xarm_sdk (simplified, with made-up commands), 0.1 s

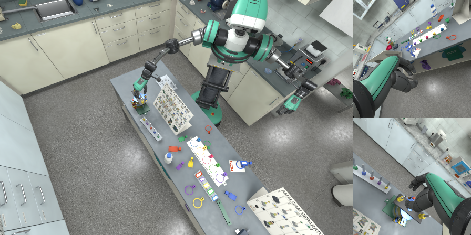R 608 -551 237, 5 2 -100, 86 -50 4, 38, tips 15 21 124, 24 73 126, 7 73 126, -10 40 66, -22 39 60. L 468 401 321, 0 0 -100, -92 39 0, 18, tips 15 -31 124, 23 -64 125, 6 -63 125, -10 -40 66, -22 -39 59. Base. Camera 1215 -227 1214, -46 -3 -88, -27 96 10
right.set_servo_cartesian([608.2, -550.9, 237.0, 177.8, -2.5, 59.8])
right.set_gripper_position(334)
right.move_thumb(15.0, 20.6, 124.5)
right.move_index(23.5, 73.3, 125.8)
right.move_middle(6.6, 73.4, 125.5)
right.move_ring(-9.7, 40.1, 65.7)
right.move_little(-21.5, 39.3, 59.7)
left.set_servo_cartesian([467.5, 401.4, 321.4, -180.0, 0.1, -112.8])
left.set_gripper_position(158)
left.move_thumb(15.1, -30.6, 124.1)
left.move_index(23.3, -63.7, 125.5)
left.move_middle(6.4, -63.3, 125.2)
left.move_ring(-9.7, -40.2, 66.1)
left.move_little(-21.5, -38.9, 59.3)
base.move(0.0, 0.0, 0.0)

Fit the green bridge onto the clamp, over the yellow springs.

right.set_servo_cartesian([608.3, -550.7, 239.1, 177.9, -2.5, 59.8])
right.set_gripper_position(340)
right.move_thumb(15.1, 20.2, 124.5)
right.move_index(23.5, 73.6, 125.8)
right.move_middle(6.6, 73.6, 125.5)
right.move_ring(-9.8, 40.0, 65.6)
right.move_little(-21.4, 39.3, 58.9)
left.set_servo_cartesian([467.4, 401.3, 321.5, -180.0, 0.1, -112.8])
left.move_thumb(15.1, -29.9, 124.2)
left.move_index(23.7, -64.0, 125.5)
left.move_ring(-9.8, -40.3, 65.9)
left.move_little(-21.1, -39.2, 59.4)
base.move(0.0, -0.1, 0.0)
